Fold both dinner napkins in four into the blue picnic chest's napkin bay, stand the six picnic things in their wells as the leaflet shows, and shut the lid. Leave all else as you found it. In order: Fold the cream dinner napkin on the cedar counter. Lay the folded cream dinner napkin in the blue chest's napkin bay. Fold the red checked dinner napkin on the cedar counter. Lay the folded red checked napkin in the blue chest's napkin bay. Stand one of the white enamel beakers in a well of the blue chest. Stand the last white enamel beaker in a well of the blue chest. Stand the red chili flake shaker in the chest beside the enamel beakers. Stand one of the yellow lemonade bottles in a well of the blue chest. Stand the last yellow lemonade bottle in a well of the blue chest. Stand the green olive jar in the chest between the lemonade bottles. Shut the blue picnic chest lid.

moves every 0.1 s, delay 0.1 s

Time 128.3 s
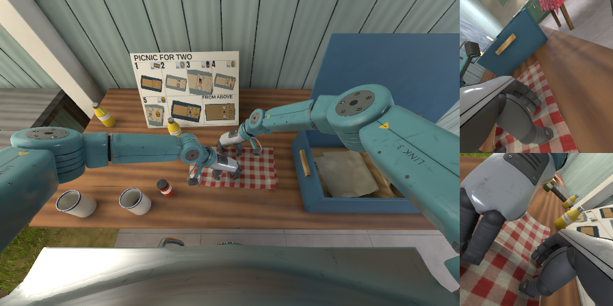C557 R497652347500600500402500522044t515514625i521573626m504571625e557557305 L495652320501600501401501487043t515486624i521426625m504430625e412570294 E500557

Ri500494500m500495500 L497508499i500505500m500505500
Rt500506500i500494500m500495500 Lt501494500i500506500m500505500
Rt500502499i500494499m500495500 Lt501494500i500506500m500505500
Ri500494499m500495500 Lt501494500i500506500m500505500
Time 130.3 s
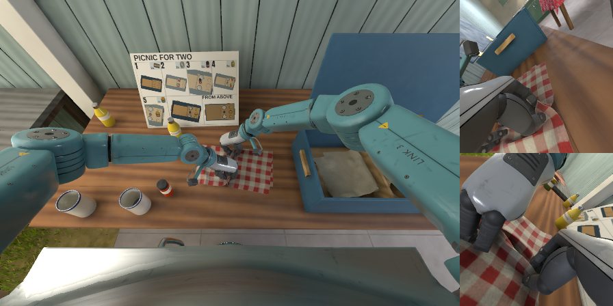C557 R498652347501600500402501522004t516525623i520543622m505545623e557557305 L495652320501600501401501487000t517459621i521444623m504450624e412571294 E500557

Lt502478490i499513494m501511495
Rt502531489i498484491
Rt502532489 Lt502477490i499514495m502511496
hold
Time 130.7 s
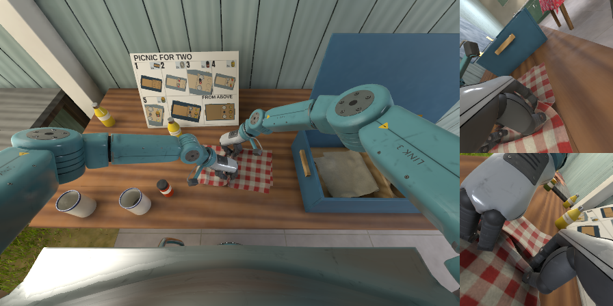C557 R497652347501600500402501522001t517526623i520543623m506542622e557557305 L495652320501600501401501487000t517459621i521444623m502452624e412571294 E500557

Rt502533488 Li499514494m502511495
R500502499t502533488 L497502498t501476488i499515493m501512494
R500494499 L497495498t501475488
R500479500t502533487e514484504 L498480498
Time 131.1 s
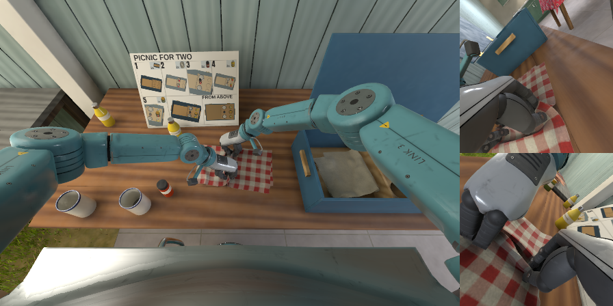C557 R498651347501600500402501522000t517528624i521543623m506542623e557557305 L494651320500600501401500487000t518460622i521445624m505452625e412570294 E500557

R501461501e519472506 L500462499
R501451500e520463506 L500452499i499516493
R500448500e518462504 L500450500
R500448500e518465502 L500450499
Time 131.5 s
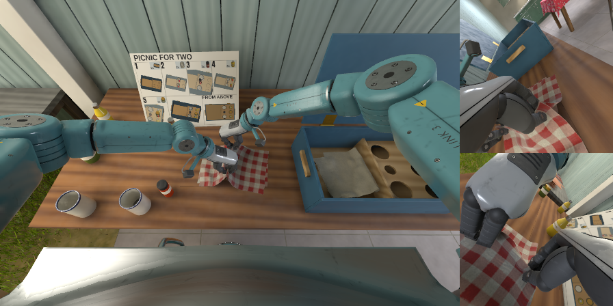C557 R498636346500600500402500522000t517528624i521543623m506542623e564546307 L494636320500600500401500487000t518459622i520445624m504452625e408563295 E500557

R500446500e515464500 L500450498
R500447498e512462498 L500450497
R499447496 L501449495
R499449493499499500500 L501450493499499500500
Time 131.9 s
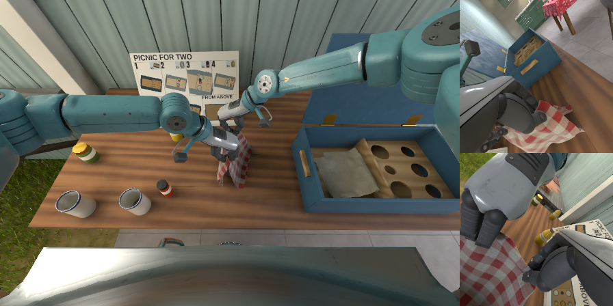C557 R498614346500600500402500522000t518528624i521543623m506542623e570530307 L494614319500600500401500487000t517460622i519445624m504452625e403552297 E500557

R499448491 L501450491e495472502
R499448489500498500500 L501451490499498501500e496471502
R499448489500498500500 L501450490e497473501
R498449489 L502451489e497473500
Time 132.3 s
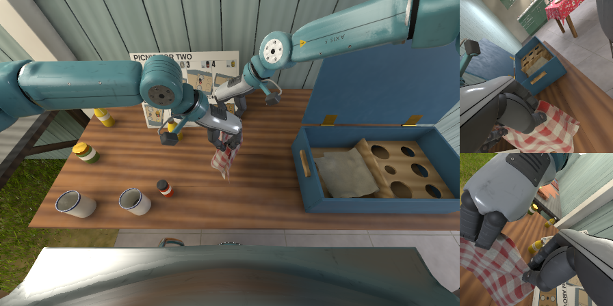C557 R497592342500600501402500520000t518528624i521543623m506542623e573514303 L495593315499600500401499485000t517460622i519445624m504452625e401541298 E500557

R498450490499499501500 L502452490500499500500
R499459491 L501460492
R499470493499499500500 L501472494499499500500
R499483496 L501484497
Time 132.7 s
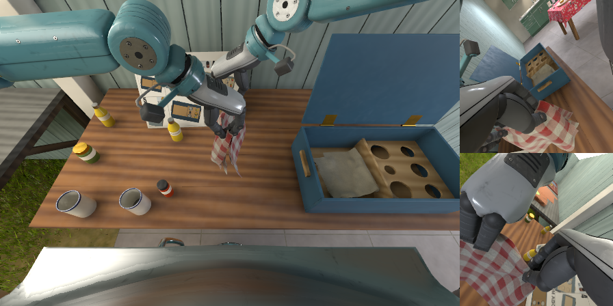C557 R496574338499600500402499519000t518528624i521543623m506542623e576503299 L495574311499600500401499484000t517460622i519445624m504453625e400530298 E500557

R500493499 L500494499
R500499500
hold
hold
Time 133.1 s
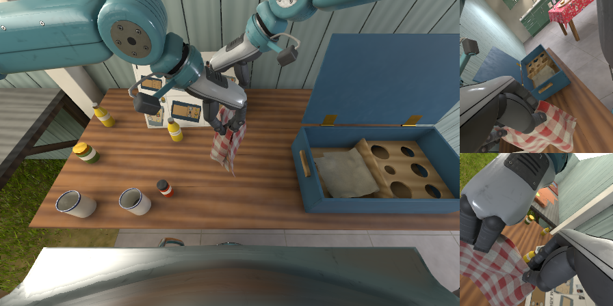C557 R496571337499600499402500518000t518528624i521543623m506542623e577500297 L495572310499600499401499483000t517460622i519445624m504453625e401528298 E500557

hold
B500498500
B500491500
B500479500
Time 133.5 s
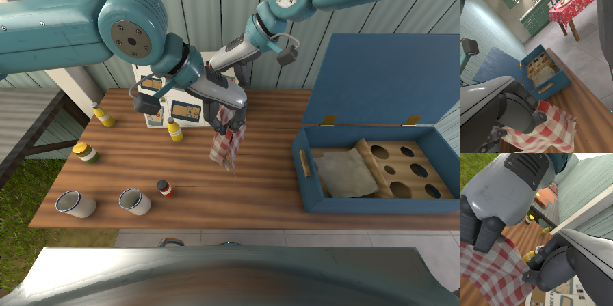C557 R497571337500600499402500518000t518528624i521543623m506542623e577500297 L496572311499600499401499483000t517460622i519445624m504453625e401528298 E500557

B500467499
B499457499
B499449499
B500443499
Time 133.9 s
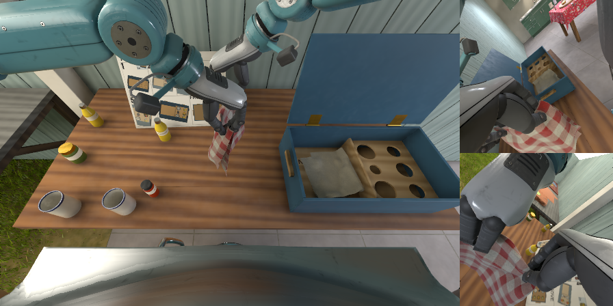C557 R496571337500600499402500518000t518528624i521543623m506542623e574500297 L495572311499600499401499483000t517460622i519445624m504453625e398528298 E500557

B500438499
B500435499
B500435499
B500437499
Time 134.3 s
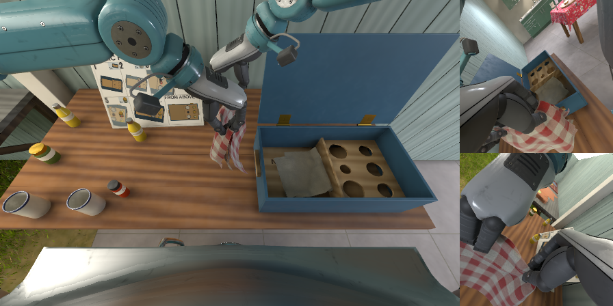C557 R496571337500600499402500518000t517528624i521542623m506542623e573500297 L495572311499600499401499483000t517460622i519445624m504453625e397528298 E500557

B499441500
B499447500
B500454499
B500463499
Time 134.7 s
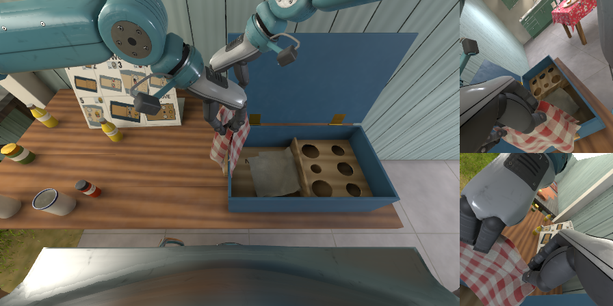C557 R496571337499600499402499518000t517528624i521542623m506542623e573500297 L495572311499600499401499483000t517460622i519445624m504453625e398528298 E500557

B500474500
B500485500
Rt501534487
hold
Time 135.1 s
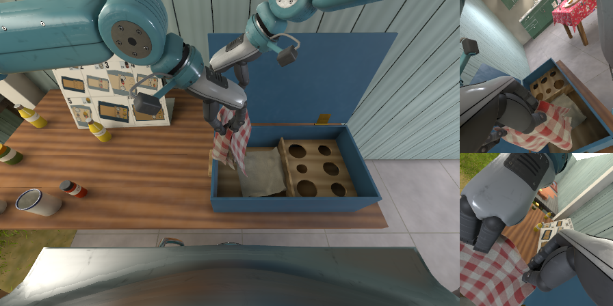C557 R496571337499600499402499518000t517528624i521542623m506542623e576501297 L495572311499600499401499483000t517460622i519445624m504453625e400528298 E500557

hold
hold
hold
hold
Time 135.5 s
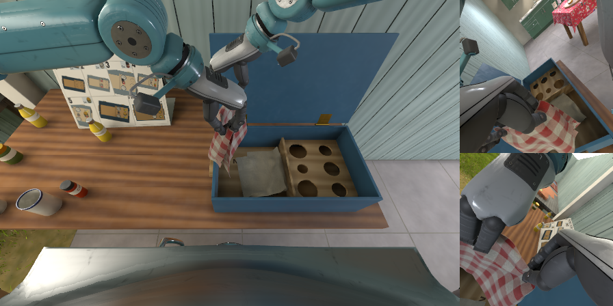C557 R496571337499600499402500518000t517528625i521543623m506542623e576500297 L495572311499600499401499483000t517460622i519445624m504453625e401528298 E500557

hold
hold
hold
hold
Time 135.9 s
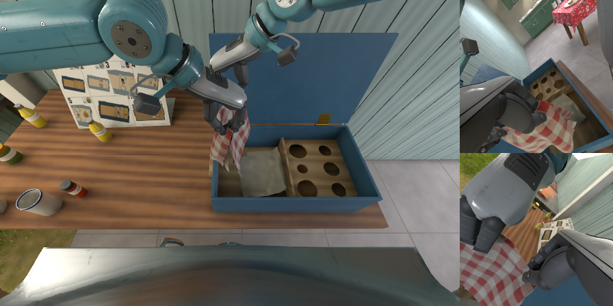C557 R496571337499600499402500518000t517528625i521542623m506542623e576500297 L495572311499600499401499483000t517460622i519445624m504453625e401528298 E500557

Rt502534486
hold
R501504500 L501504500
R503513499 L504512499
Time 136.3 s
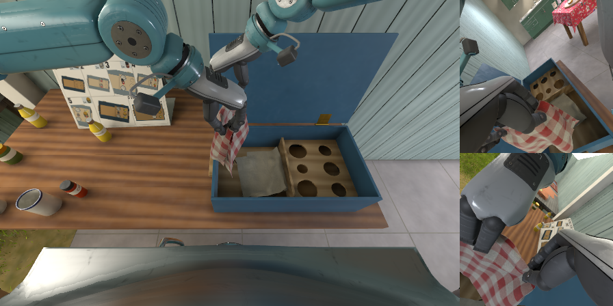C557 R496571337499600499402500518000t517528625i521542623m506542623e576500297 L495572311499600499401499483000t517460622i519445624m504453625e401528298 E500557

R507526499 L508525499
R510539498500499500500 L512538498501499500500
R508544498 L510544498501499499500
R502544498501499499500 L504543497
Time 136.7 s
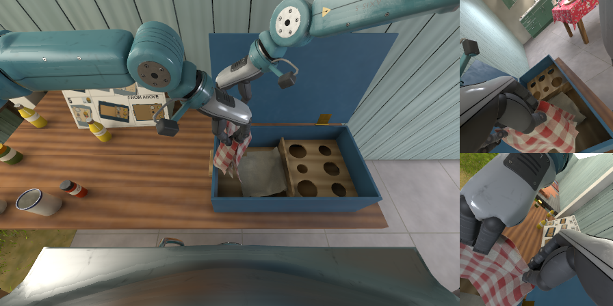C557 R499584336499600499402500517000t517528625i521542623m506542623e578505299 L499584310499600500402499482000t517460622i519445624m504453625e403534300 E500557

R491539498 L492539498
R479534499 L479533499e482514489
R473529500 L473529500
R474527500 L474527500
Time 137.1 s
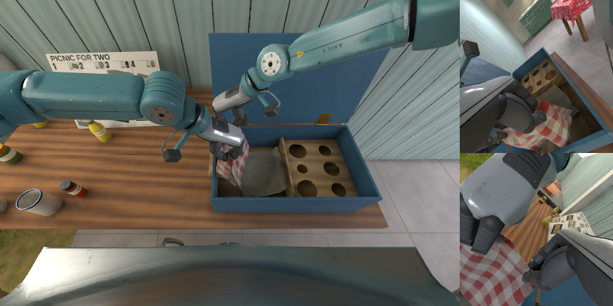C557 R494600336500600500401500517000t517528625i521542623m506542623e572513303 L494600309500600500402500482000t517460622i519445624m504453625e401543298 E500557

R491523500 L490524499
R517518500 L516518500
R536515500 L535514501
R542514500 L542514500
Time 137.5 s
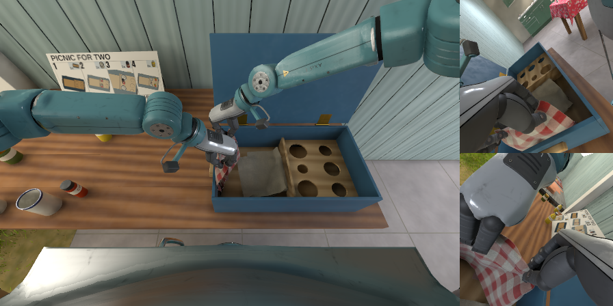C557 R495609336500600500401500517000t517528625i521542623m506542623e568519306 L495609309500600500402500482000t517460622i519445624m504453625e399548296 E500557

R539515500 L540515500
R536518500 L537518500
R535522501 L535521500e535514508
R534525501 L533525500
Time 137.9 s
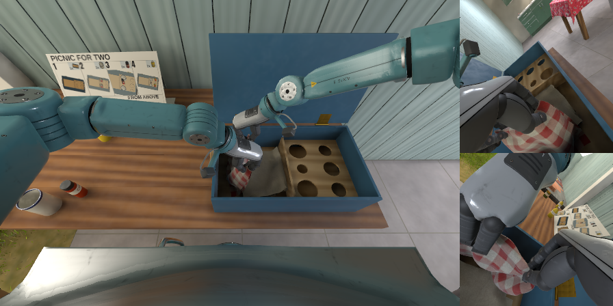C557 R511616336500600500401500517000t517528625i521542623m506542623e582524303 L511616309500600499402500482000t517460622i519445624m504453625e414555301 E500557

R531527500 L531527500
R528528500 L528529500
R524530500 L524530500
R520531501 L519531500
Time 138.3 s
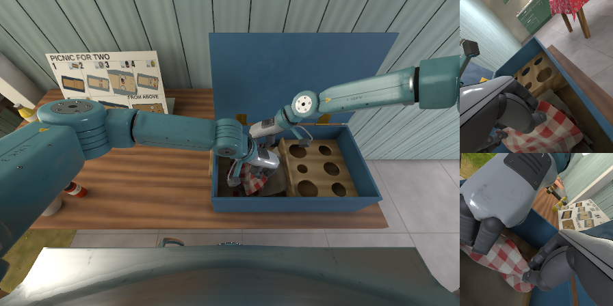C557 R524627336500600500401500517000t517528625i521542623m506542623e591534300 L524627310500600499402500482000t517460622i519445624m504453625e428561302 E500557

R515530500 L514530500
R510528500 L510527500
R507523500 L507522500
R505515500 L504516500
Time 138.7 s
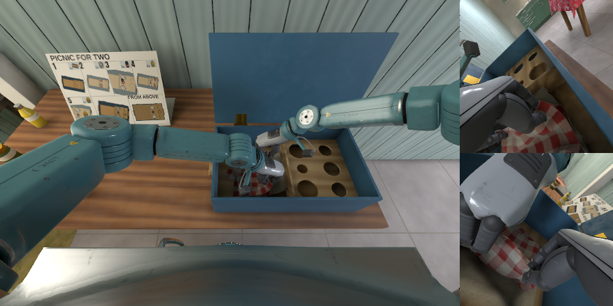C557 R529640336500600500401500517000t517528625i521542623m506542623e594545298 L529639309500600499402500482000t517460622i519445624m504453625e437569299 E500557

R503508500 L503509500
hold
hold
hold
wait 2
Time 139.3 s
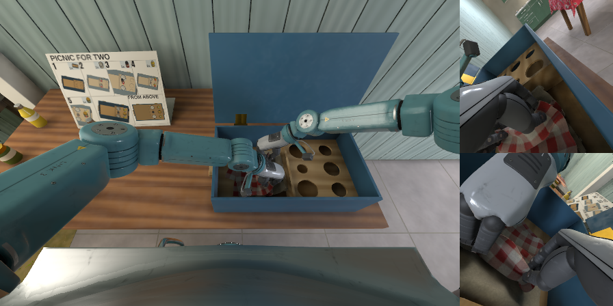C557 R530643336500600500401500517000t517528625i521542623m506542623e594549297 L531643310500600500402500482000t517460622i519445624m504453625e439571298 E500557

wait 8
Re504509495
Re508516491
R500501500e508518490
Re507518490
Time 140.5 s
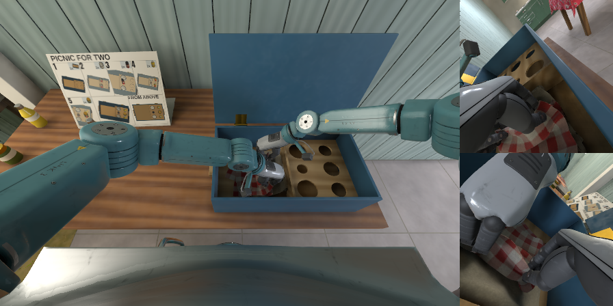C557 R530643336500600500401500517000t517528625i521542623m506542623e595552295 L531643310500600500402500482000t517460622i519445624m504453625e439571298 E500557

Re506519489
Re505520489
Re504521488
Re503522487
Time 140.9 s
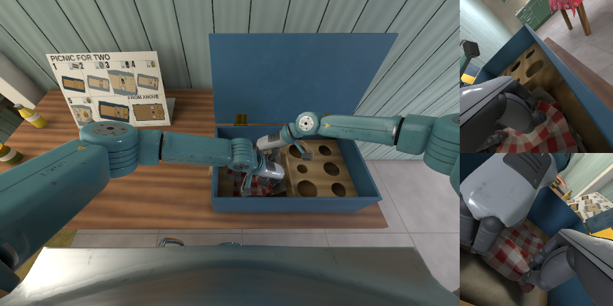C557 R530643336500600500401500517000t517528625i521542623m506542623e598560291 L531643310500600500402500482000t517460622i519445624m504453625e439571298 E500557

Re501522487
Re499522487
Re498522487
Re496523487
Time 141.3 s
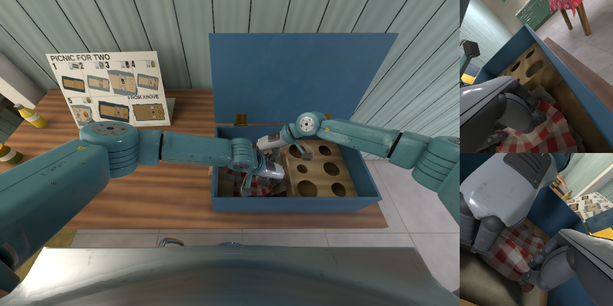C557 R530643336500600500401500517000t517528625i521542623m506542623e599569285 L530643310500600500402500482000t517460622i519445624m504453625e439571298 E500557

Re494523487
Re492523487
Re490523487
Rt502533487e487522487
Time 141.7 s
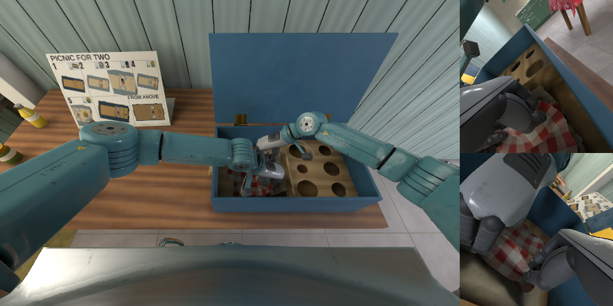C557 R530643336500600500401500517000t517528625i521542623m506542623e596579280 L531643310500600500402500482000t517460622i519445624m504453625e439571298 E500557

Rt501530489i498488493m499497497e490516490 Lt501479490i501513494m501508495
R501499500t499517495i500505501m499508500 Lt499493497i502503498m500497498
R502499500t498503499i500518502m499520502 L501499500t498508501i501493501m499485501
R505498501t498498500i500522503m500518502 L504498500t497513503i501489502m499486501
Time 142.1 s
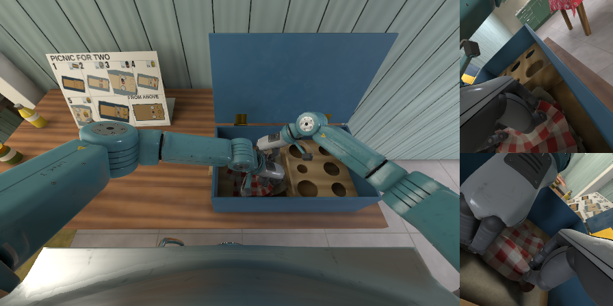C557 R530643336500600500401500517000t517529624i521544623m504544622e593585276 L531643310500600500402500482000t518459622i520444624m506451625e439571298 E500557

R507497501t498494501i500520501m501517502 L508496500t497516503i501489502m499484500
R511494500i500511500m500510501 L511495500t499510502i501494501m500492500
R511489500t500498500i500503500m500505501 L511489501t500503500e509492503
R508483500 L508483500e505489505
